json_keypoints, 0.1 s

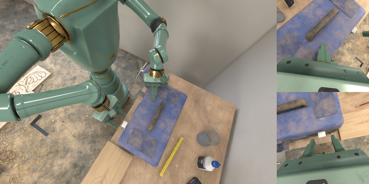R 417 -332 192, 53 -1 -85, 0 -100 1, 53. L 507 -146 195, 30 -51 -81, -87 -49 -1, 0. Camera 530 -432 788, -16 41 -90, 87 49 8
{"right": {"points": [353.6, -330.9, 293.5, 417.0, -295.6, 191.1, 416.8, -369.1, 192.1]}, "left": {"points": [470.4, -85.0, 291.9, 497.8, -150.9, 194.9, 515.2, -141.0, 195.1]}}

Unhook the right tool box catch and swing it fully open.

{"right": {"points": [369.9, -328.1, 261.1, 433.2, -296.3, 158.7, 433.0, -362.8, 159.6]}, "left": {"points": [471.9, -86.2, 285.4, 498.2, -151.3, 187.5, 515.9, -141.2, 187.7]}}
